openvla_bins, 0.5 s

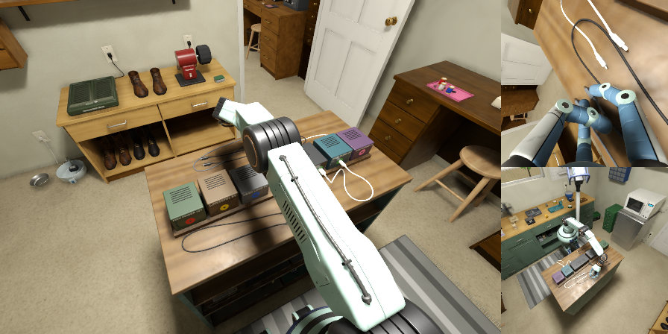R 70 -145 959, 62 18 77, -58 76 28, 26, tips 0 28 103, 15 9 146, -15 8 146. Base. Camera 1527, 0 -67 -75

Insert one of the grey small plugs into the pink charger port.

127 126 138 128 127 127 46 128 128 128 128 128 128 128 128 128 128 128 128
